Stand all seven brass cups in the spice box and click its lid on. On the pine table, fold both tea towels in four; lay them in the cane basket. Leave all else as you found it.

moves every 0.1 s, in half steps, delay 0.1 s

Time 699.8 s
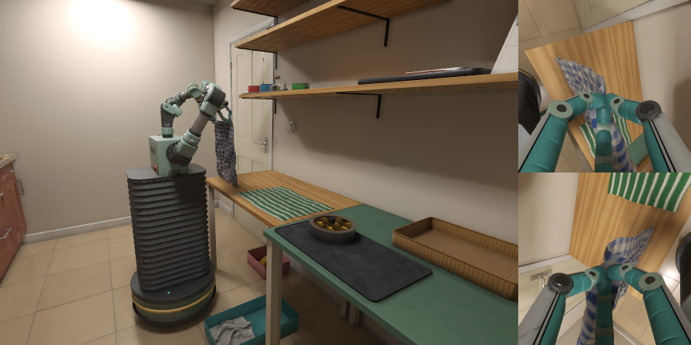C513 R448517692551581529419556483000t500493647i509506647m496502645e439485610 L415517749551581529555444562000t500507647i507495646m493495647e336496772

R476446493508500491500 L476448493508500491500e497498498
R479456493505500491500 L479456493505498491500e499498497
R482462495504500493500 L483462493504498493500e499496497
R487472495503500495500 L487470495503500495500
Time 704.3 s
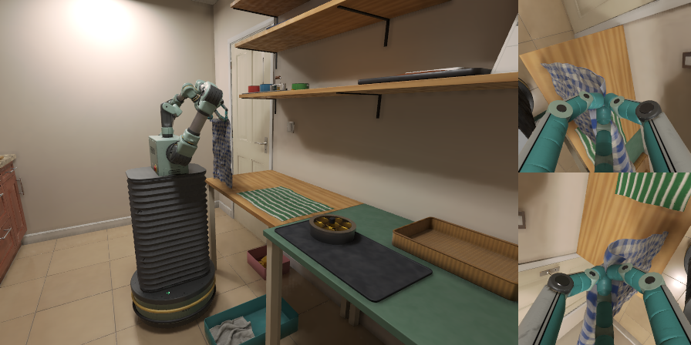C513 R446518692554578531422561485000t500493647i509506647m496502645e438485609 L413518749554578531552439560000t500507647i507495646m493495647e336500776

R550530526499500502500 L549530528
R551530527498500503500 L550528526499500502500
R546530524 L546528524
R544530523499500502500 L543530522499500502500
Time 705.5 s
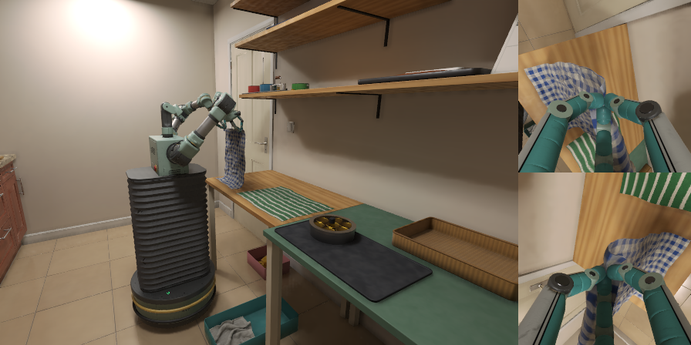C513 R469536706550581529419556483000t500493647i509506647m496502645e453496620 L437536763551581529555444562000t500507647i507495646m493495647e352510783

R539538520499500502500 L539536520498500503500
R537538519499500502500 L536538521
R537540519498500503500 L536538521
R536540521 L536540521501500503500
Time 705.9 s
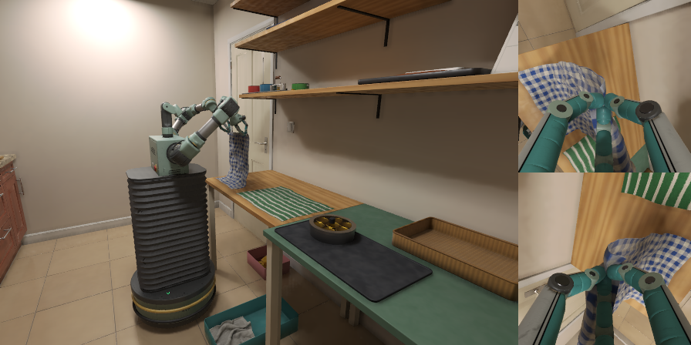C513 R476543710549582528418555483000t500493647i509506647m496502645e457500624 L443543767549582528556445562000t500507647i507495646m493495647e357514785

R537540519499500502500 L537540519
R536540518499500502500 L537540519498500503500
R536540518 L536540518
R536540518498500503500 L535540520499500502500
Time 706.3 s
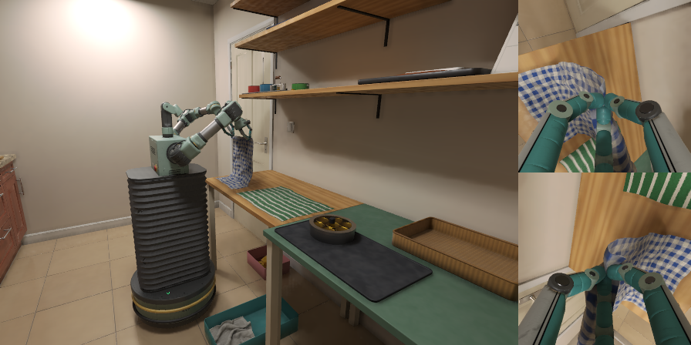C513 R483551714548583527417553482000t500493647i509506647m496502645e461505627 L450551771548584527557447563000t500507647i507495646m493495647e362518786

R536540518 L535540520499500502500
R536540518498500503500 L535540520
R536542518 L536540518498500503500
R536542518500500504500 L536540518498500503500
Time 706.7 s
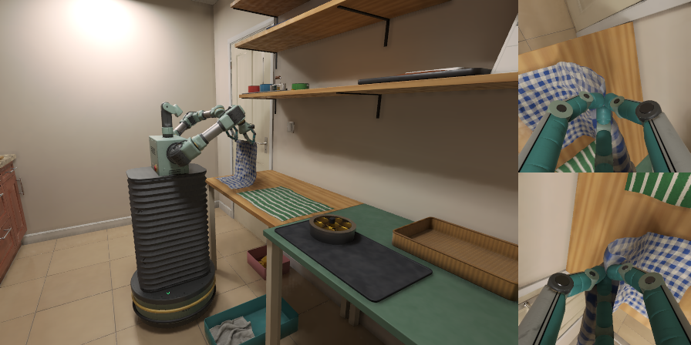C513 R489558717546585526416551482000t500493647i509506647m496502645e465511631 L457558775546585527558448563000t500507647i507495646m493495647e366523787

R536542518500500504500 L536540518498500503500
R536540518498500503500 L535542520498500503500
R536540518498500503500 L535542520497500505500
R535542520497500505500 L535540520497500505500
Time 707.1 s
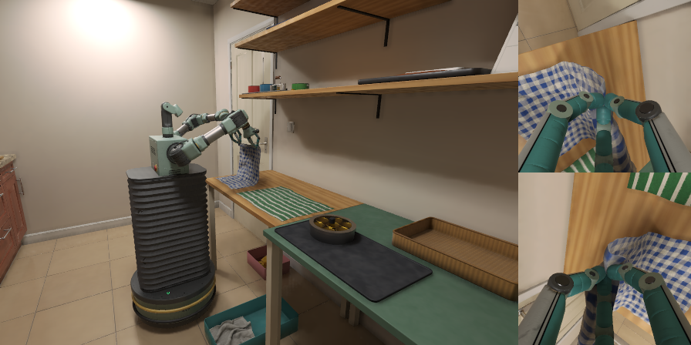C513 R496566721544586525415549481000t500493647i509506647m496502645e467516635 L463566778544586525559451564000t500507647i507495646m493495647e372527787

R536542518497500505500 L534540517497500505500
R536542518497500505500 L534540517498500503500
R534542517497500505500 L534542517498500503500
R533542519497500505500 L533542519499500506500
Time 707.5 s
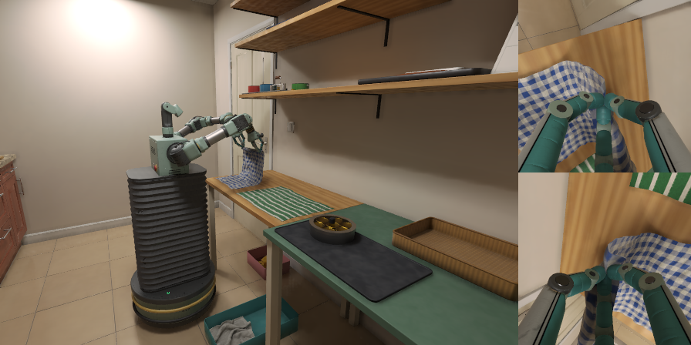C513 R502574725541588523413545480000t500493647i509506647m496502645e469522641 L469574782541588523561454565000t500507647i507496646m493495647e377531786

R532542516 L533542519497500505500
R531540515498500503500 L530540517497500505500
R527534513498500503500 L527534513
R524528511 L524528511499500502500
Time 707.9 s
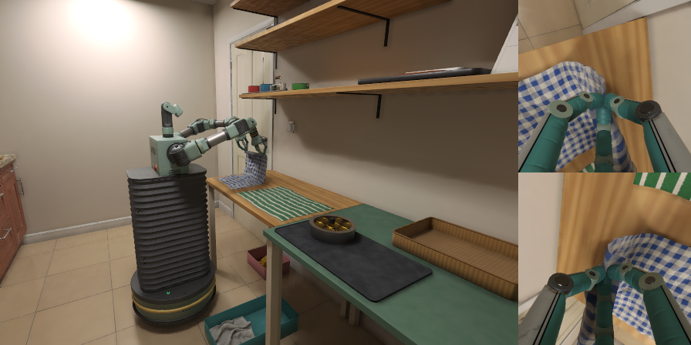C513 R508581728538590522412543479000t500493647i509506647m496502645e470528646 L475581785538590522562458566000t500507647i507496646m493495647e383536784

R518522508499500502500 L518522508499500502500
R513518505499500502500 L512518507
R510512503 L509512505501500503500
R504506500
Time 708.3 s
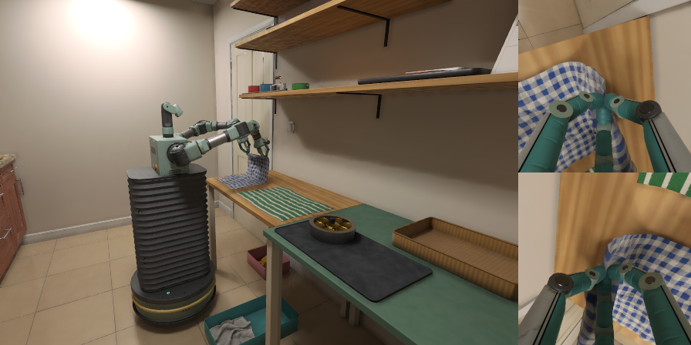C513 R511585730537590521411541479000t500493647i509506647m496502645e470531648 L478585787537590521563459566000t500507647i507496646m493495647e386538783

hold
hold
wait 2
R492498493499500502500 L494496494
R485498489498500503500 L487496490499500502500
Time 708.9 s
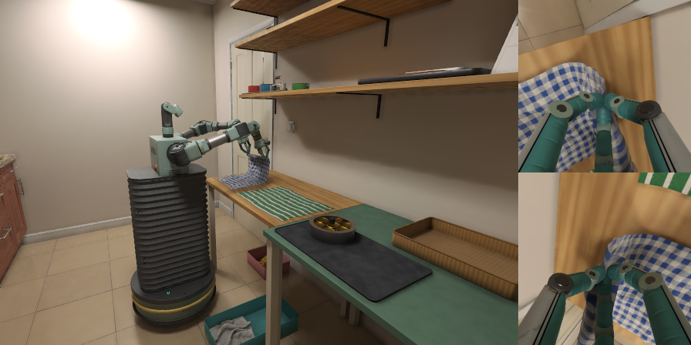C513 R511586730537591521411541479000t500493647i509506647m496502645e470532649 L478586787536591521563459566000t500507647i507496646m493495647e386538783

R477498484497500505500 L477498484497500505500
R468498479496500507500 L470498480496500507500
R460500473495500509500 L462500474495500509500
R453502469494500510500 L457500471494500510500
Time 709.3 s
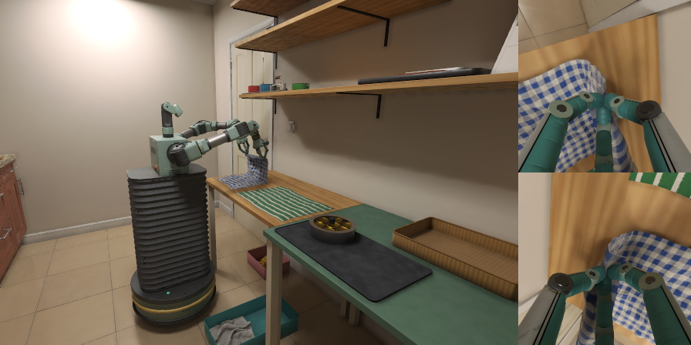C513 R506586727533592519410537478000t500493647i509506647m496502645e471530646 L474586784533592520565463567000t500507647i507496646m493495647e384537784

R450504467494500510500 L452502468491500511500
R450504467493500512500 L452504468491500511500
R450506467493500512500 L453506469493500512500
R451508470493500512500 L455508470493500512500
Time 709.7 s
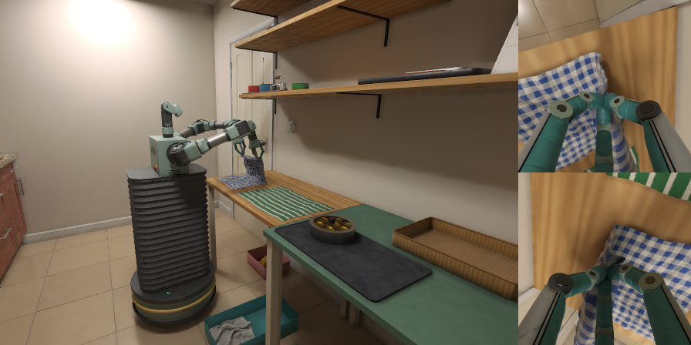C513 R497587722527595515408530477000t500493647i509506647m496502645e472528642 L465587779527595515567470568000t500507647i507496646m493495647e381536786

R452510468493500512500 L455510470493500512500
R453510469493500512500 L455510470494500510500m529518476
R452514471493500512500 L454514471494500510500
R452518471494500510500 L456518472494500510500
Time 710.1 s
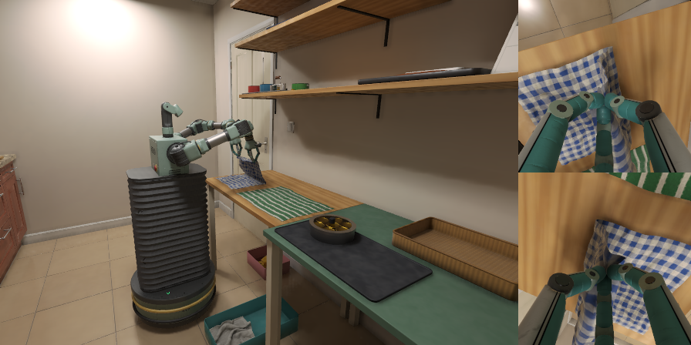C513 R489590716520597511406523476000t500493646i509506647m496502645e472528639 L458590774521597512568477569000t500507647i507496646m493495647e378536787

R454524471494500510500 L456524472493500512500
R455526470494500510500 L459526472493500512500
R457530471494500510500 L460530473494500510500
R457532471494500510500 L460532473494500510500
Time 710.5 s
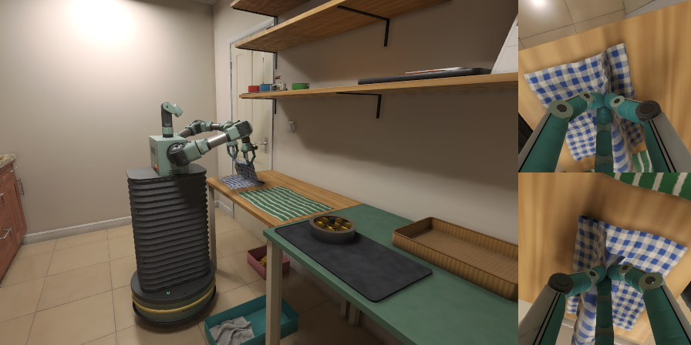C513 R481594712515599508405516475000t500493646i509506647m496502645e474530636 L450594769515599508570484570000t500507647i507496646m493495647e375538789

R459536472494500510500 L459536474494500510500
R458536473494500510500 L459536474494500510500
R458536473494500510500 L461536475494500510500
R458536473493500512500 L461536475494500510500
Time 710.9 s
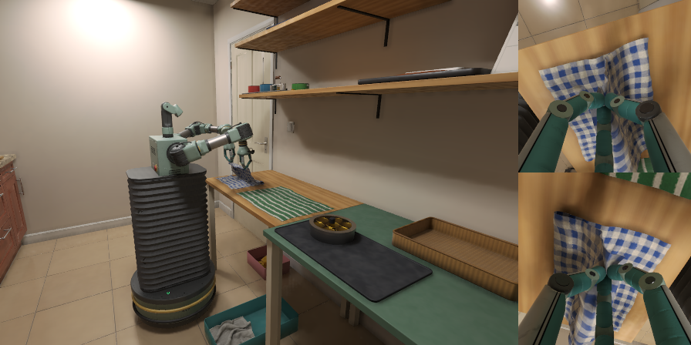C513 R474601707508600505404509475000t500493646i509507647m496502645e475533635 L443601765509600504570491570000t500507647i507496646m493495647e374541791

R460536473494500510500 L461536475494500510500
R460536473494500510500 L463534476494500510500
R459536474495500509500 L463536476495500509500
R459538474495500509500 L463538476495500509500
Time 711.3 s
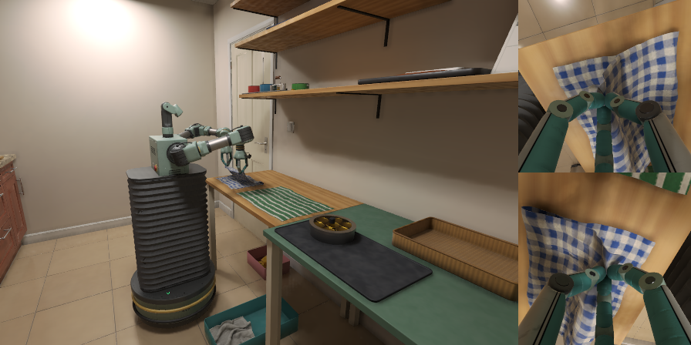C513 R467608703502600501403502474000t500493646i509507647m496502645e477537633 L437608761503600501571497570000t500507647i507496646m493495647e372545792

R461540475495500509500 L465538477495500509500e497520505
R463542476495500509500 L466540478495500509500e497520505
R468542479496500507500 L470542480496500507500
R472544480497500505500 L473544482497500505500
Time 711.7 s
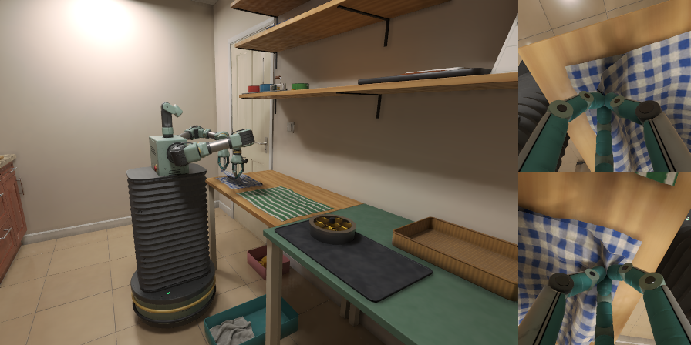C513 R460615699497600498403497474000t500493646i509507647m496502645e478542633 L431615758498600498571503571000t500507647i507496646m493495647e371548793

R478542483499500502500 L478544485499500502500
R480540486502500497500 L481540489502500497500
R485534489505500496500 L484534491
R489530491505500496500 L488530493503500495500
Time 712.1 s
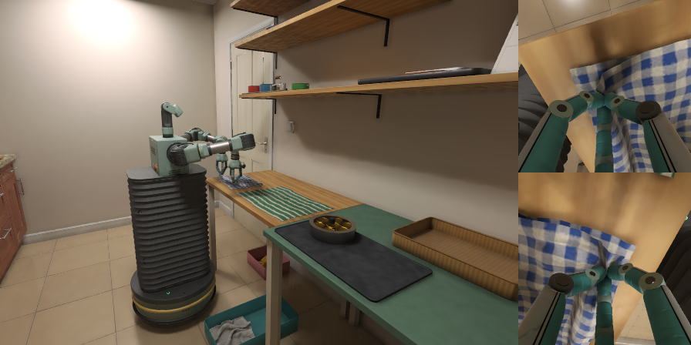C513 R457623697498600499403498474000t500493646i509507647m496502645e479547633 L428623756498600498571502571000t500507647i507496646m493495647e370553795

R492524493502500497500 L492522493
R494518494502500497500 L496516495502500497500
R497510498 L498508496
hold
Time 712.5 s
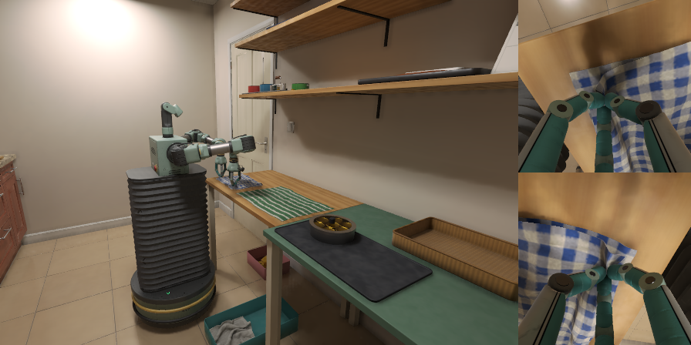C513 R456626696500600500403500474000t500493646i509507647m496502645e480549632 L427626755500600499571500571000t500507647i507496646m493495647e370555795

hold
L498498499
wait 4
L500496500
hold
hold
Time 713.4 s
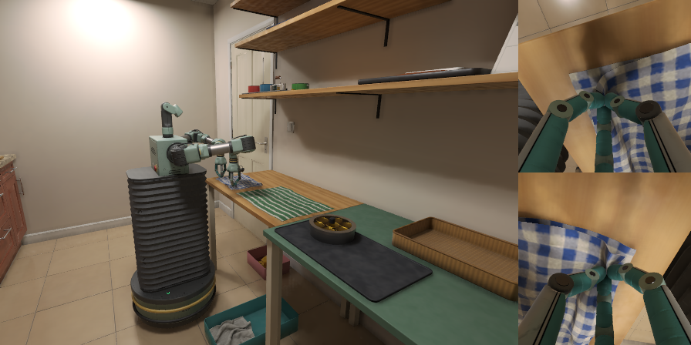C513 R456627696500600500403500474000t500493646i509507647m496502645e480549632 L427627756500600499571500571000t500507647i507496646m493495647e370555795

L498498499
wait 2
R498500496 L495500497502500501500
R497502494498500499500 L492502498
R498504492 L492504498
R497504494 L491504500
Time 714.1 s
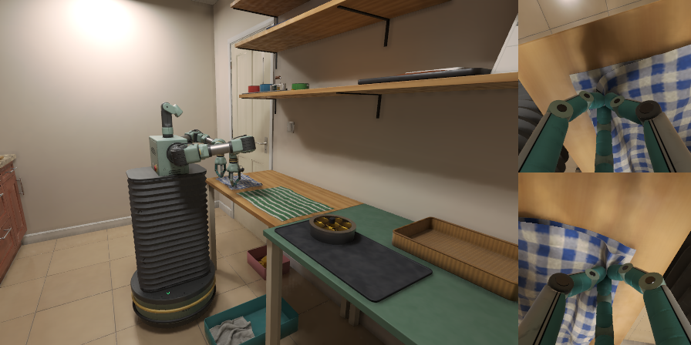C513 R456627696500600500403500474000t500493646i509507647m496502645e480550633 L426627755500600500571500571000t500507647i507496646m493495647e369556795

hold
R498500496
L497498498
hold
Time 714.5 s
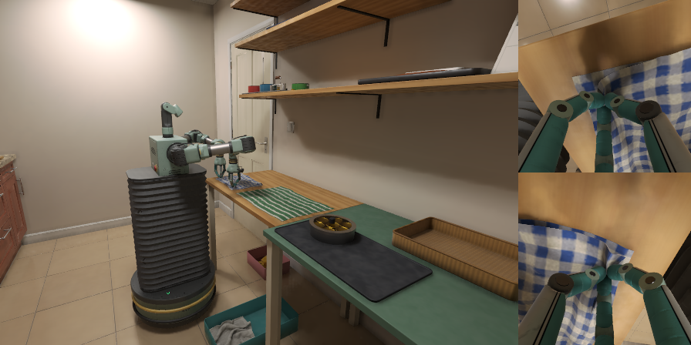C513 R456628696500600500403500474000t500493646i509507647m495502646e480550633 L425628756500600500571500571000t500507647i507496646m493495647e369556795

hold
Rt500522485m526485478 Lt500476484i473515478m528517476
Rt500513490i481488485m517491486 Lt500486490i483510486m519512485
Rt500493498i500499496m496503497 Lt500506497i502499497m498500496
Rt500482500i514507500m481511501 Lt500520500i516490501m483491500
R499498497t500483501i517509501m478514502 Lt500521500i519488502m481489501
Rt500482502i517509502m481512503 Lt500517501i518489502m482489502
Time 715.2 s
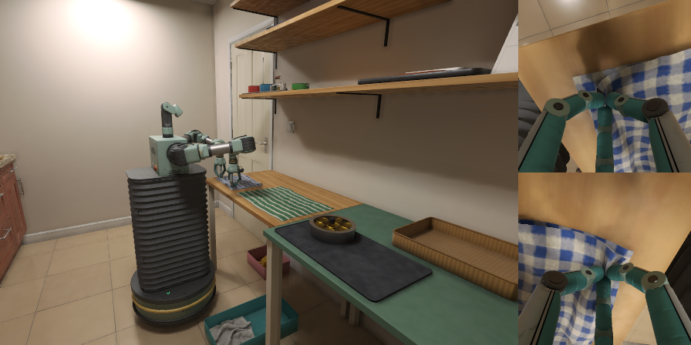C513 R456628695500600500403500474016t500483645i514508645m487507644e480550633 L425628756500600500571500571017t500519646i514492645m486492645e369556795

Rt500491501i508504501m492506501 Lt500506500i508495501m492495501
Rt500496500i502501500m498502500 Li502499500
hold
hold
R499484497 L499484497i499500500
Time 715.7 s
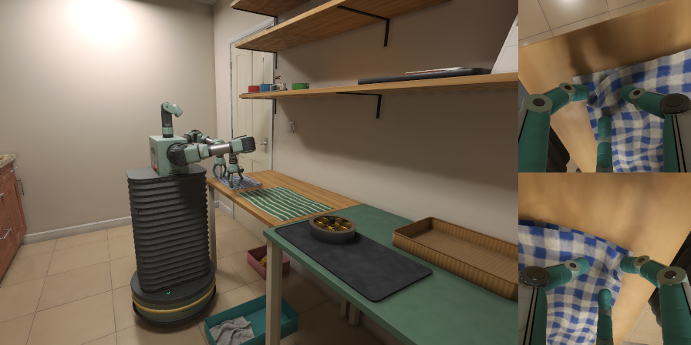C513 R456628695500600500403500474043t500471646i526515646m475515646e480550633 L425628756500600500571500571043t500530646i526485647m474485647e369556795

R499470497 L499468497
R499454497 L499454497
R498448496 L499446497
R498442499 L499444497
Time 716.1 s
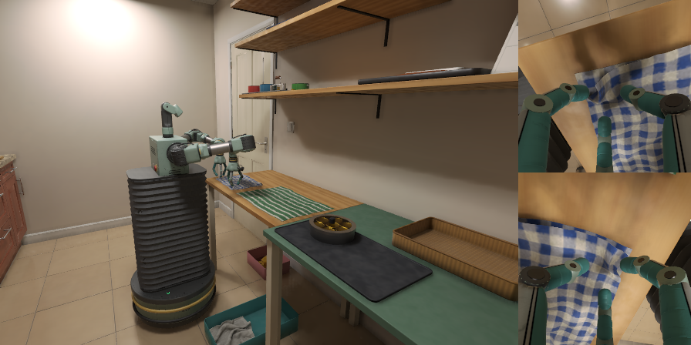C513 R456623695500600500403500474043t500471646i526514646m475515646e480546632 L425623756500600500571500571043t500530646i525485647m474485647e368552795

R498444499 L499444497
R498450499 L498450499
R499458497502500501500 L499456497
R499472497 L499472497
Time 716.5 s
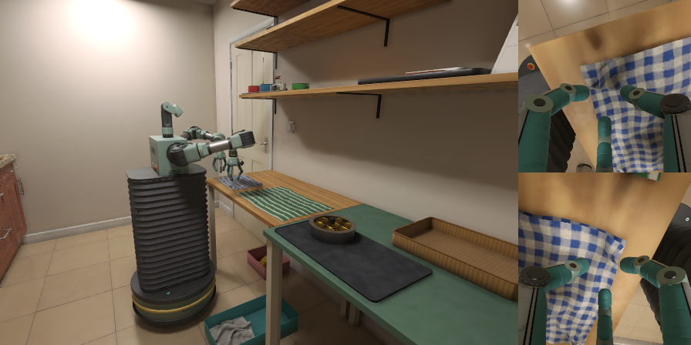C513 R456614695500600500403500474043t500471646i526514646m475515646e478540630 L425614756500600500571500571043t500530646i525485647m474485647e367548795

hold
hold
L498498499
hold
Rt500498500i501501500m498501500 L498498499t500502500i502499500m499499500
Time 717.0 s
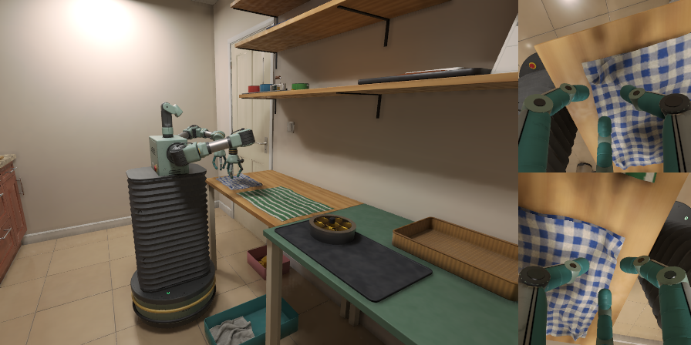C513 R456612695500600500403500474043t500471646i526514646m475515646e478540630 L425612756500600500571500571043t500530646i525485647m474485647e367547795

R497498501500502500500 L506498501502504501500
R496498502 L517496507502508501500t500501500
R494498506500504500500 L532496513501512498500
R493498508500504500500 L543496518501516498500
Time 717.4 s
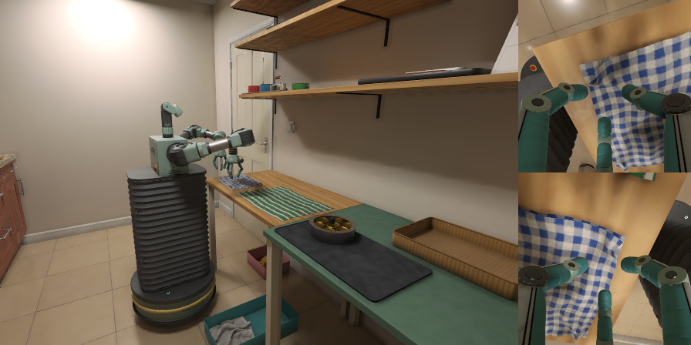C513 R455612696500600500403500475046t500469646i526515646m473516646e478540631 L428612757500600501574500568046t500531646i527484647m473484647e369546794

R490498513500506500500 L555498520500520500500
R487498518500506500500 L564498521500524500500
R485498522500508500500 L570498519500528500500
R484498523500508500500 L570498515501528498500
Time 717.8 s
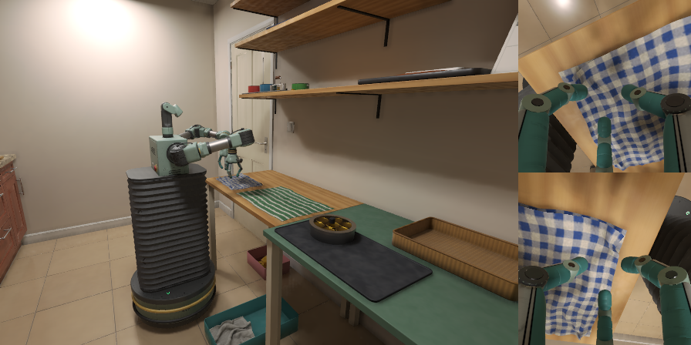C513 R454612699500600500402500479046t500469646i527515646m473516646e478540634 L439612761500600500582500557046t500531646i527484647m473484647e376546791

R484500523500508500500 L568498509501528498500
R483500525500508500500 L566498505501528498500
R484500528500508500500 L562498501500528500500
R483498530500508500500 L559498497500528500500
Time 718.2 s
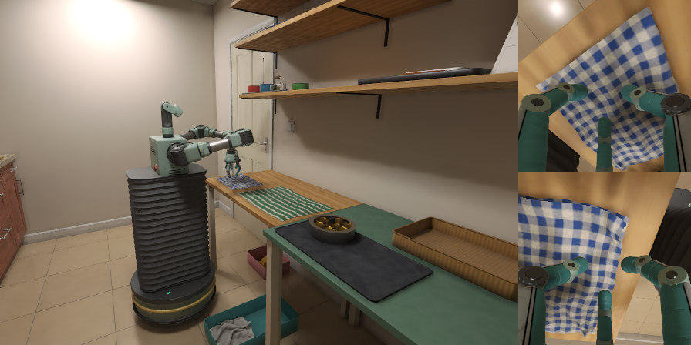C513 R451612704500600500401500484046t500469646i527515646m473516646e476541640 L451612762500600500591500542046t500531646i527484647m473484647e385545786

R483500530500510500500 L558500492500528500500
R481502533500510500500 L561502486501530498500
R481506537501510498500 L564506477501530498500
R482510540501512498500 L566510469501530498500
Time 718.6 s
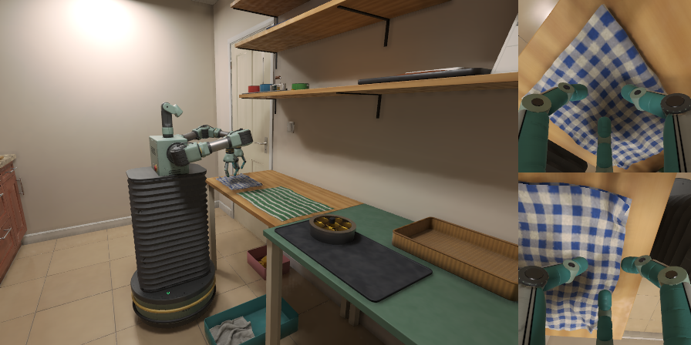C513 R448613710500600499401500490046t500469646i527515646m473516646e475541646 L461613761500600500597500526046t500531646i527484647m473484647e394546780

R481516542500512500500 L563514462501528498500
R480518544500512500500 L561518459501528498500
R481522542500512500500 L554520455500528500500
R481524537501510498500 L545524454500528500500
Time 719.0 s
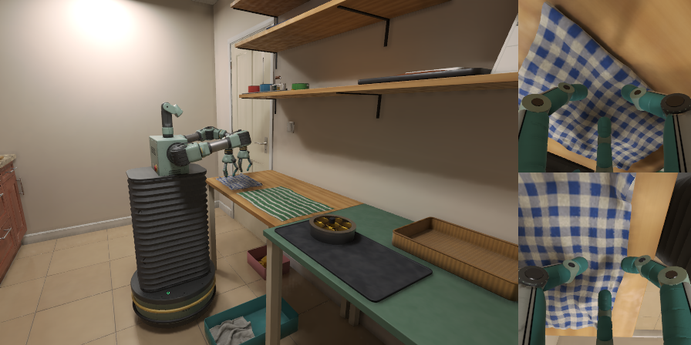C513 R445616718500600499400500497046t500469646i527515646m473516646e472544654 L472616754500600500600500509046t500531646i527484647m473484647e404548771

R482528531500508500500 L533526459500520500500
R484530523 L522530466
R487532518 L513532473501504498500
R490532513 L509532480
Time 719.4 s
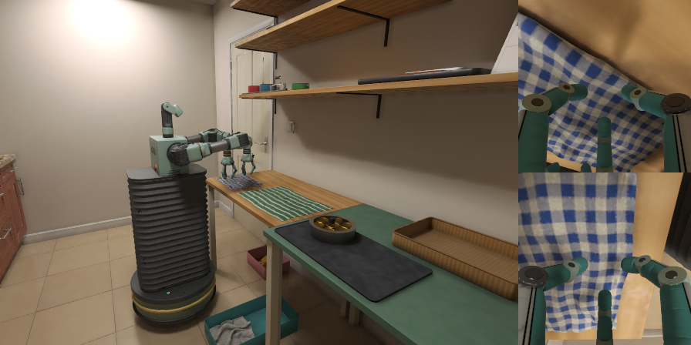C513 R443622723500600499400500501046t500469646i527515646m473516646e470549660 L477622748500600500600500500046t500531646i527484647m473484647e410552765

R492526509 L506524485
R493518505 L504518489
R496510502 L499510493
hold
